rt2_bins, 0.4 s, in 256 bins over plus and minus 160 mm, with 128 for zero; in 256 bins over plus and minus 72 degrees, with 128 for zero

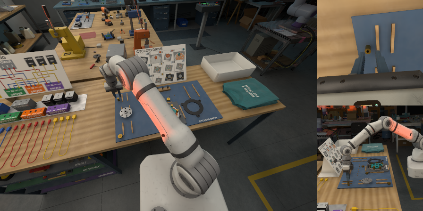R 626 380 66, 0 0 -100, 12 -99 0, 24. Base. Head -6 52. Camera -1 142 708, 61 -7 -79, -11 -99 0

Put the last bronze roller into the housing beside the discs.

0 129 131 126 128 128 128 199 128 128 128 128 128
